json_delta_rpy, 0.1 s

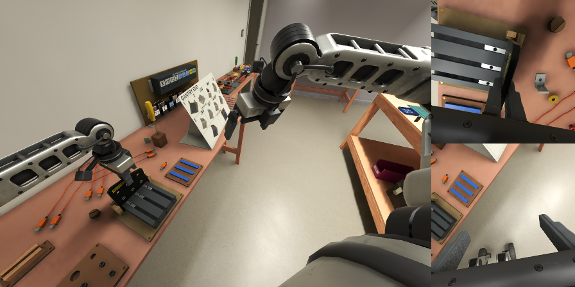R 387 -251 311, 37 0 -93, 0 -100 0, 110. L 516 124 120, 0 1 -100, 76 65 0, 8. Base. Camera 118 -35 541, 70 -31 -64, -41 -91 0

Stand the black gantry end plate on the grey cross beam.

{"left": {"position": {"x": 0.1, "y": -0.1, "z": -0.5}, "grip": 0.23}}
